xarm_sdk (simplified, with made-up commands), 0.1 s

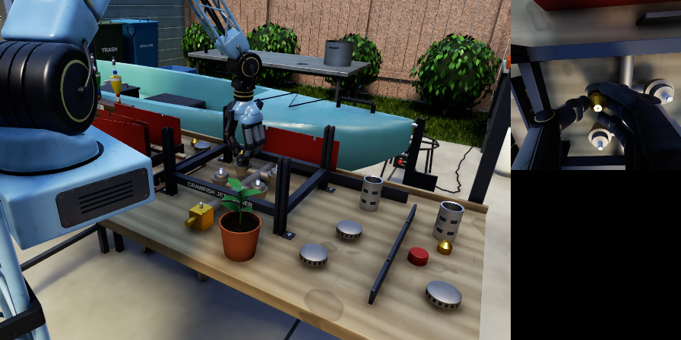R 656 180 96, 0 1 -100, 13 -99 -1, 25, tips 0 -22 176, 30 14 176, 0 26 178, -30 14 176. Base. Camera -96 -614 544, 65 63 -42, 71 -71 3
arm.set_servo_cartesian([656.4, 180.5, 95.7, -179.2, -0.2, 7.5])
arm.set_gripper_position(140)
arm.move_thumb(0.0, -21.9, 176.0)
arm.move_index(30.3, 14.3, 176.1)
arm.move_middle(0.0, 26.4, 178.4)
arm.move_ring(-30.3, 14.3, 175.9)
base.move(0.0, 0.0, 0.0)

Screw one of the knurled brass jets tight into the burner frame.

arm.set_servo_cartesian([658.7, 180.7, 94.5, -179.6, 0.4, -16.5])
arm.set_gripper_position(57)
arm.move_thumb(0.0, -10.2, 171.8)
arm.move_index(30.3, 14.2, 176.2)
arm.move_middle(0.0, 9.6, 173.4)
arm.move_ring(-30.3, 14.2, 175.9)
base.move(0.2, 0.0, 0.0)
